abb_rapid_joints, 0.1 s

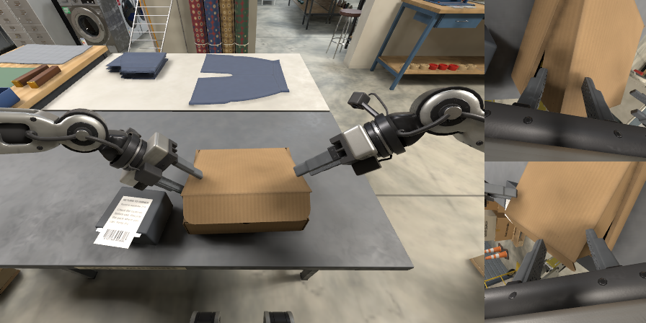R joints 58 69 -61 125 -75 58 19, 367 -134 181, 8 69 -72, 48 -66 -58, 57. L joints 106 60 -124 122 -72 35 63, 377 123 126, 9 -61 -79, 26 -75 61, 50. Torso joints 410. Base. Head 0 48. Camera 119 0 481, 67 0 -74, 0 -100 0
T_ROB_R: MoveAbsJ [58.1,69.0,-60.7,125.0,-74.9,58.2,19.5], vmax, fine, tool0;
T_ROB_R: g_MoveTo 57.4;
T_ROB_L: MoveAbsJ [106.0,60.3,-124.4,122.4,-71.8,34.5,63.0], vmax, fine, tool0;
T_ROB_L: g_MoveTo 49.9;
Set_torso [409.6];
Set_base [0.0,0.0,0.0];
Set_head [0.0,48.0];

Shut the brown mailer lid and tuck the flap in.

T_ROB_R: MoveAbsJ [57.9,69.1,-59.7,126.7,-75.6,58.0,11.9], vmax, fine, tool0;
